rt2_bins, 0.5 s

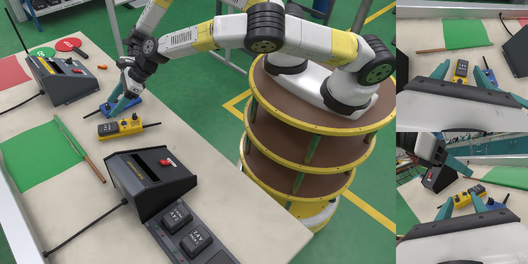R 628 -448 116, 66 66 -36, 70 -71 0, 50. L 732 -376 144, 64 -27 -72, -39 -92 0, 68. Camera 994 418 842, -43 -53 -73, -77 64 -1

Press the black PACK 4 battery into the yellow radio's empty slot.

1 128 128 128 128 128 128 139 128 128 128 128 128 128 97
